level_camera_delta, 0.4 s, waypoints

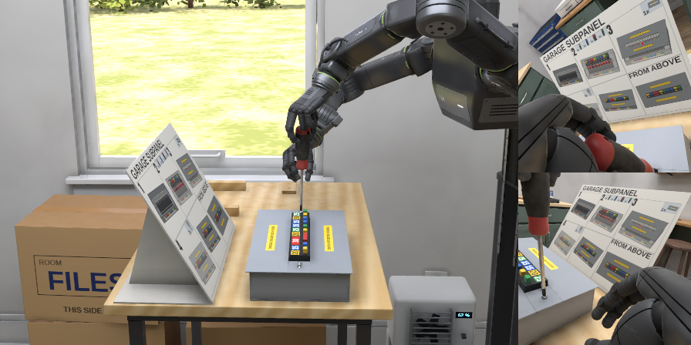R 98 504 1722, 11 81 -58, -89 -17 -41, 18, tips 13 24 104, 20 54 105, 5 55 105, -8 34 56, -18 33 50. L 93 373 1588, 0 100 -1, 85 0 53, 26, tips 12 -20 104, 20 -59 105, 5 -59 105, -8 -36 47, -18 -35 43. Base. Camera 619, 0 27 96, 100 1 0

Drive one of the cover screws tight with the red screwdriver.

R500500500500500500501t500500500i500500500r500500500l500500500 L497500497501552501485t501480494i498509498m501511496r500501500l501501501 B500500500
